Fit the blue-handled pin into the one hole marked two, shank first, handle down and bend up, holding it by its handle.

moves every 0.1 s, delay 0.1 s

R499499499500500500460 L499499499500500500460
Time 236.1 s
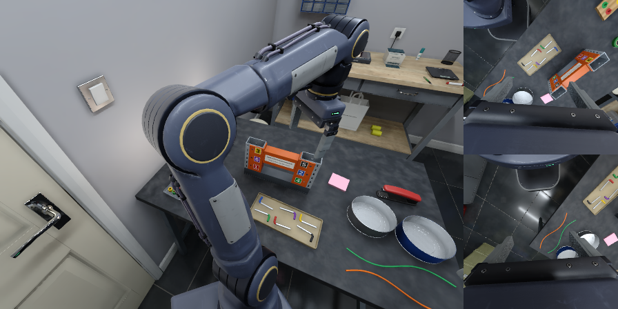C545 R594592258500600500471500596110e552536191 L544585346500600500472500596110e484538297

R498501503501501499460 L498504500500498500460
R496505509503503496460 L496511502500496500460
R492511520506506493500 L493523507500492500500
R487517532509511491460 L490537512500488500460
R482522541513515492460 L487549515500485500460
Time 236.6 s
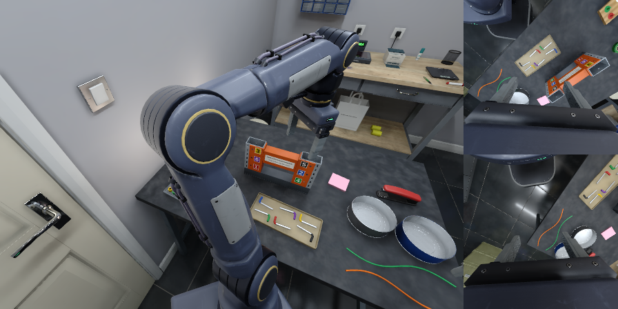C545 R592596266508599507480494598067e550536192 L542594349500600500461500592076e484538297

R480525545517518495460 L487554517500484500460
R481525542518519499464 L487554517500485500460
R481524539519518503500 L488555517500486500466
R482522536519518506500 L489555516500486500500
R483520533520517508500 L489555515501487500500
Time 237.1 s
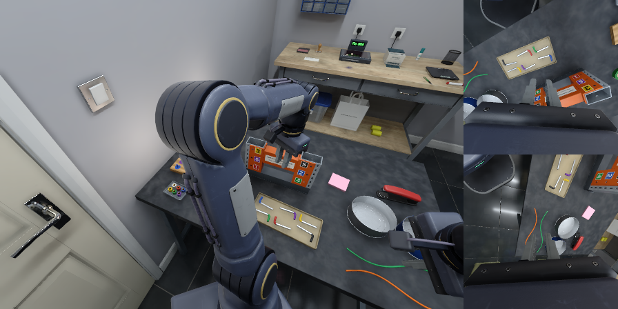C545 R582609287515593533512466593016e546536197 L536623358500600498438501579013e490537302

R484520531520517509500 L489557515501487500500
R485518529520516511500 L490556514501488500500
R486517527519515512500 L492555513501489500500
R487516525519514513500 L493556512501490499500
R488515522518512512500 L494553509501491499500
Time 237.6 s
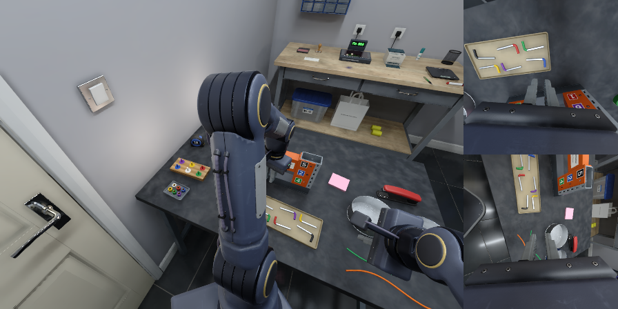C545 R574619303511580558545443569016e547537202 L531654366500600499423500564013e501542318

R490512518516511511500 L495547506501493500500
R493508513512508509500 L497535503501496500500
R495505507508505506500 L499521501501498500500
R497501503505503503500 L499510500
R498500500502501501500
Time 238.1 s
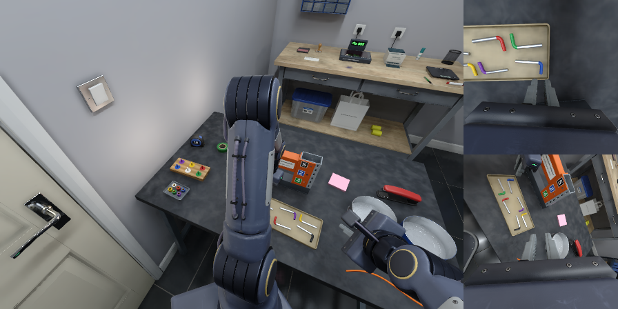C545 R571623309510569571561439551016e551538204 L530670368500600500418500558013e507548328

L499500499
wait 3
R499499498
R498498498 L500498498
hold
R499499498
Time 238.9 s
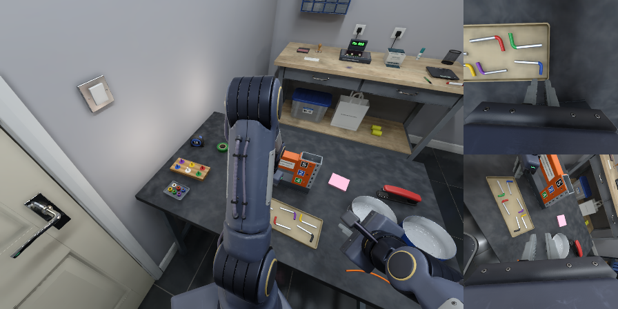C545 R571623309509569571561439551016e551538204 L530670368500600500418500558013e507548328

L499499499
hold
L499500499
L499507499500499500500
L499514498500498500500
L499519498500498499500
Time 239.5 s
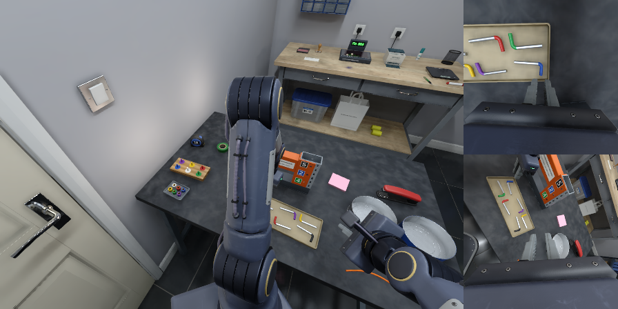C545 R571623309509569571561439551016e551538204 L530673368500600500418500557013e509549331

L499519498
L499516498500499500500
L499512498
L500509499
L499506499
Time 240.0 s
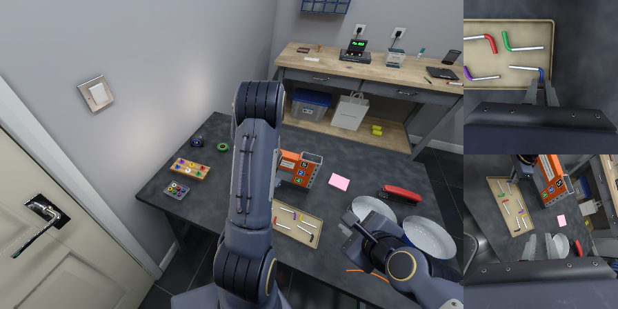C545 R571623309509569571561439551016e551538204 L530681368500600499417500555013e511553336

L500504499
L500502499501500500487
hold
L499499499500500500500
hold
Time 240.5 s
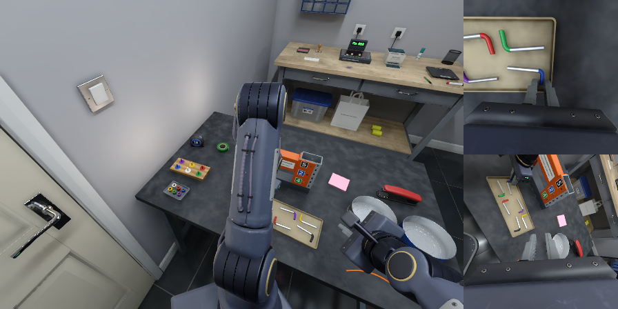C545 R571623309509569571561439551016e551538204 L530683368500600500417500555012e512554337

hold
hold
R499500499
R498501501502501501500 L500495499
R497502504505503503500 L500491499
R495505508508505506500 L499484498
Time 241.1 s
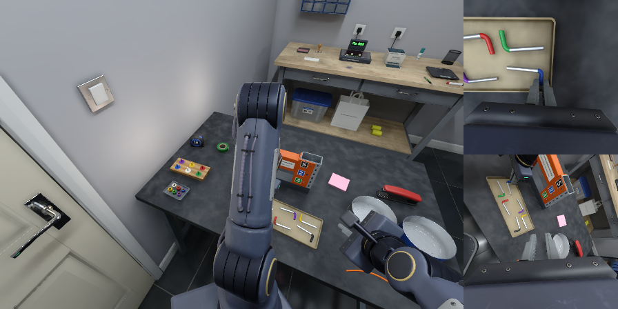C545 R570623310509568572562439549016e552538205 L530682368500600500417500555007e512553336

R493507511511507509500 L499479498499499499500
R493509513513508510500 L501473496496496498500
R493508513514508511500 L504471493492492496500
R493508513514508511500 L508473489487486494500
R493507513514508512500 L511476487482482492500
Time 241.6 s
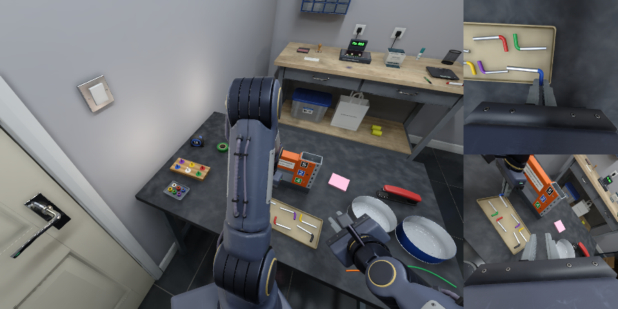C545 R568627317510553584577443528016e567545210 L531670366504600492413508548007e506548329

R493507513514507512500 L513482486480480491500
R494507512515507512500 L514485485480480490500
R494507511515507511500 L514488485480480490500
R494507511515508512500e522530524 L514488486480479490500e494508511
R494507512514507511500 L515489488480480491500e494509512
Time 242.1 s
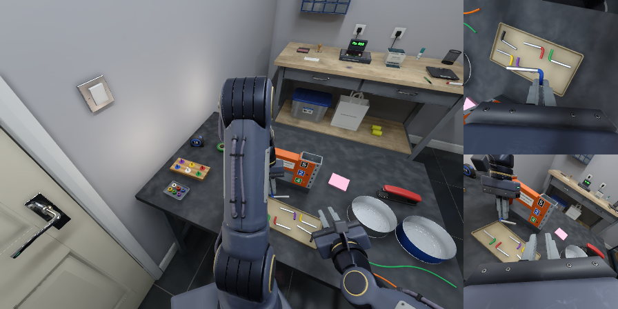C545 R565632323513533594590457503016e583559219 L538661359528589464406533507007e503550332

R495507512514507511500 L515489488480480491500
R496506511514507512500 L516489488480480491500
R496506510514507512500 L517489489480480490500
R496506510515506512500 L517488490480480490500
R496507511515506512500 L518488491479480490500
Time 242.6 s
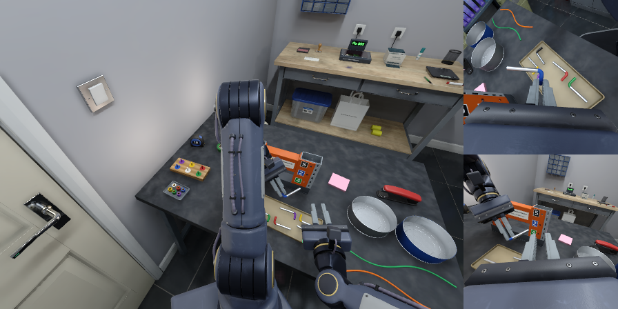C545 R562635330520512597596479483016e591578232 L547656353557566451418541460007e501554337

R497506511514506511500 L518487491480481491500
R497505511515506511500 L519487492480480491500
R498505511515506512500e497535522 L520485493479480491500
R499505512514506512500e494534521 L521485495480481491500
R500504513513505510500 L520484496482484491500
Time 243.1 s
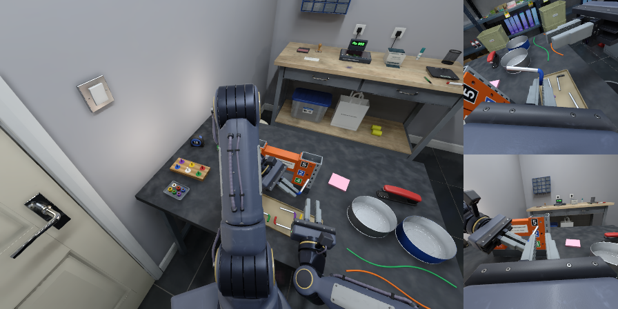C545 R562638336530492595595506470016e591596243 L557649350583537457446530421007e500558341

R501502512510504508500 L517486497485487493500
R502500510507502505500 L513488498490491495500
R502499507504501502500 L508491499494494497500
R501499503 L504495499
L501498499499499499500
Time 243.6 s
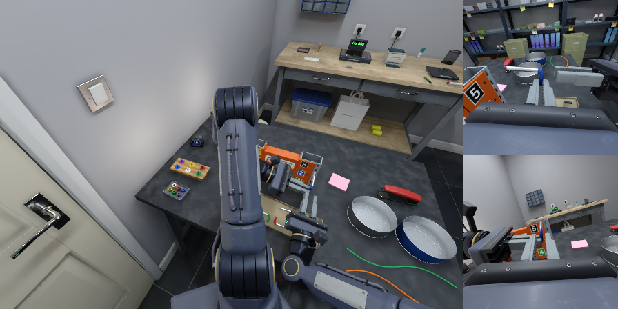C545 R563639342536483592592520467016e590604247 L565644349592521467464517408007e499558341

R499499499
hold
R500499500
R501498502
R503497505499500500500
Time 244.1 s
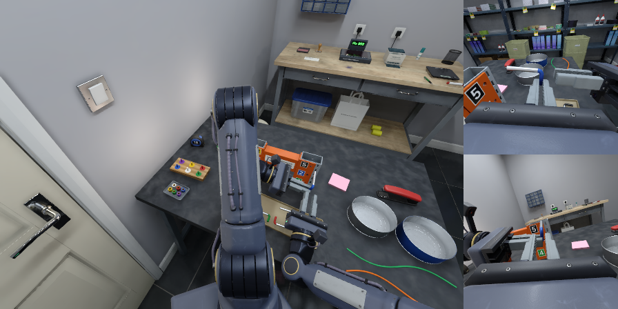C545 R563639343536483592592520467016e590604247 L565644349592520468464516408007e499559342

R504496508
R505496510
R504497510500499500500
R504497509
R502498506
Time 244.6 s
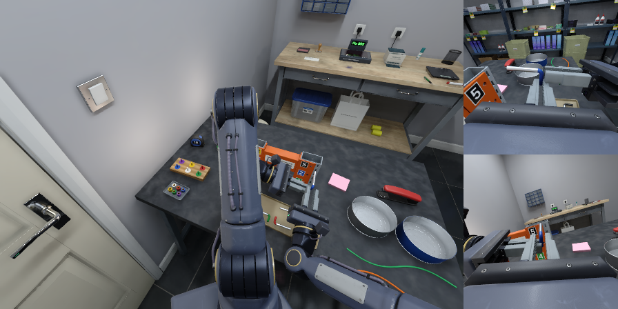C545 R565638348536484592593520468016e589604247 L565644349592520468464516408007e499559342

R501498503
hold
R500499500
R500499499500500500483
hold
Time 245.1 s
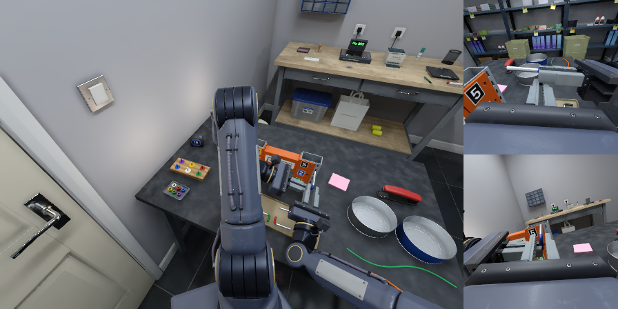C545 R566638350535484592593520468016e589604247 L565644349592520468464516408007e499559342

hold
R499499499
hold
hold
L499499498500500500511
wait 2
